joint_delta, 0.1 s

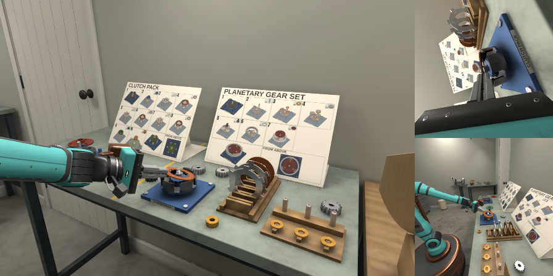R joints -19 -14 134 -93 47 24, 621 20 80, 82 -49 -30, -26 16 -95, 3. Camera 104 -405 406, 83 45 -32, 47 -88 -1

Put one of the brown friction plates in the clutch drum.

R500503505492500510497
